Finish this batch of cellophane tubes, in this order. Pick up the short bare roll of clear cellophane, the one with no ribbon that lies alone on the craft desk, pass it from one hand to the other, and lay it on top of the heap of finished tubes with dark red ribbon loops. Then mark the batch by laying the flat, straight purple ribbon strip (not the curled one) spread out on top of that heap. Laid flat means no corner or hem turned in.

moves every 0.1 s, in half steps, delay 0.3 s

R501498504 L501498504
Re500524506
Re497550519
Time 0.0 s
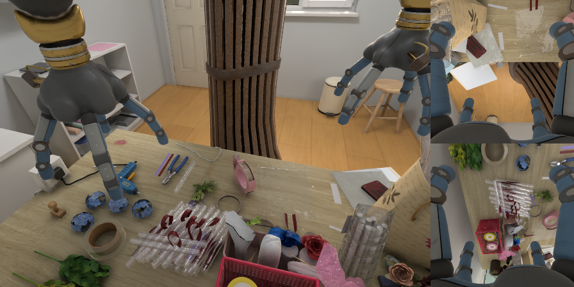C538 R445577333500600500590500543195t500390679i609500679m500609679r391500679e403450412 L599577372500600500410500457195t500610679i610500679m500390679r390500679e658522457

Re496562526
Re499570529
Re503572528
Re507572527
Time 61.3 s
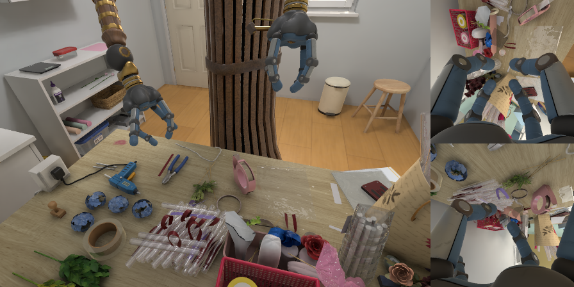C538 R452614400541578453589455502035t500473679i646500657m500527679r354500658e406479495 L548569392490587451443535574044t500532679i532500679m500468679r469500679e655478428

Re506504509
hold
hold
hold
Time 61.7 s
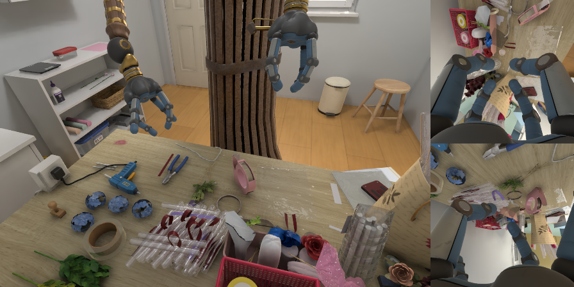C538 R451611407541578453589455503035t500473679i646500657m500527679r354500658e413479510 L548569392490587451443535574044t500532679i532500679m500468679r469500679e655478428

hold
hold
R501498504
R501498504
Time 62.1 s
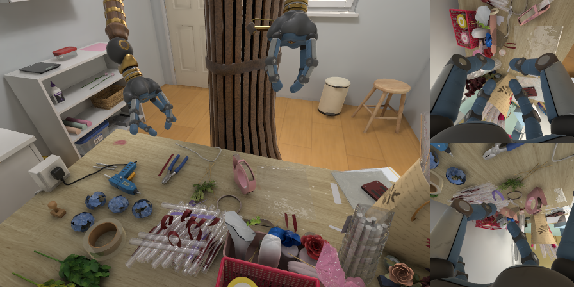C538 R451611407541578453589455503035t500473679i646500657m500527679r354500658e413479511 L548569392490587451443535574044t500532679i532500679m500468679r469500679e655478428

hold
hold
hold
hold
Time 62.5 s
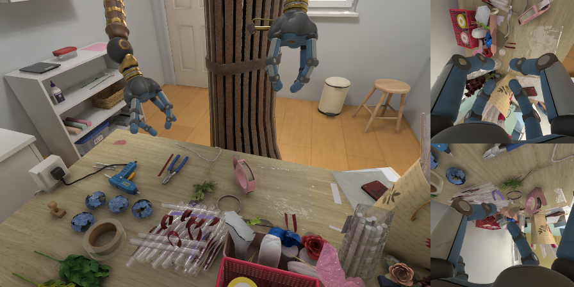C538 R451611407541578453589455503035t500473679i646500657m500527679r354500658e413479511 L548569392490587451443535574044t500532679i532500679m500468679r469500679e655478428

hold
hold
hold
hold
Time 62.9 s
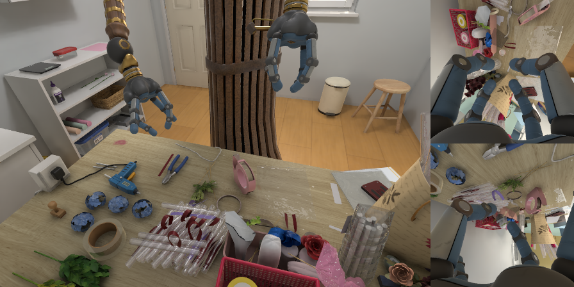C538 R451611407541578453589455503035t500473679i646500657m500527679r354500658e413479511 L548569392490587451443535574044t500532679i532500679m500468679r469500679e655478428

done
